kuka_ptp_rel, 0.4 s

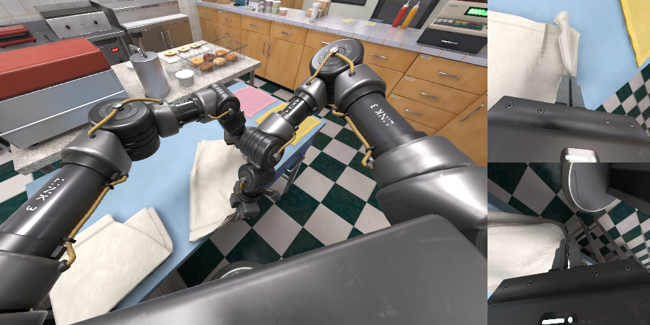R joints 98 12 -120 132 -46 -14 111, 325 -52 876, -8 27 -96, -100 -1 8, 5. L joints 88 -13 -99 57 -61 -6 -35, 605 -146 907, 26 -28 -92, -29 -93 21, 2. Torso joints 733. Base. Head -14 52. Camera 123 -19 1423, 60 -15 -78, -25 -97 0

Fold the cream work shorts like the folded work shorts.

R: GRIP(0.0)
L: PTP_REL {A1 -1.47, A2 -2.65, A3 -1.44, A4 -3.13, A5 1.15, A6 -0.72, A7 -0.53}
L: GRIP(0.0)
